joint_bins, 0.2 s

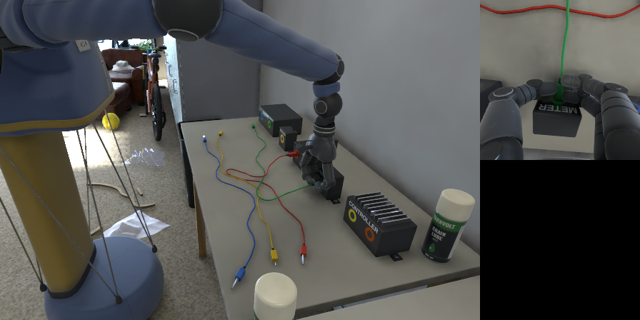R joints 99 37 -121 79 -67 12 28, 886 -357 38, 0 0 -100, -24 97 0, 5, tips 0 -15 158, 15 10 158, -15 13 160. Torso joints 732. Base. Camera 585 -1171 571, 7 88 -47, 100 -7 1

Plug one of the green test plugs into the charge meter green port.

129 129 128 130 128 127 129 0 128 128 128 128 128 128 128 128 128 128 129 128 128
